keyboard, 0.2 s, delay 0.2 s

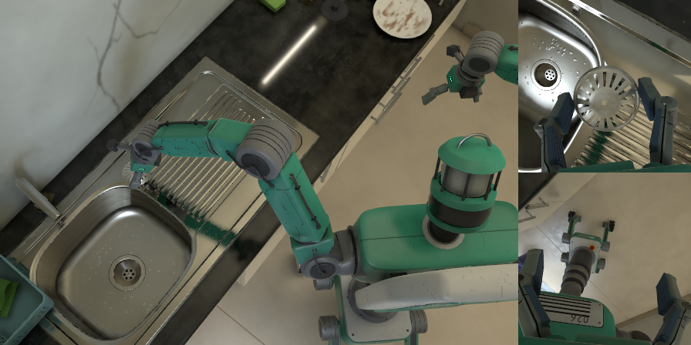R 553 1233 713, 0 100 0, 100 0 8, 116. L -294 1406 566, -36 93 -2, -4 0 100, 75. Base. Camera 2353, 4 93 37, 100 -4 0

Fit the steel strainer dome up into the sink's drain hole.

L> a12 f1 s47 q7 x6
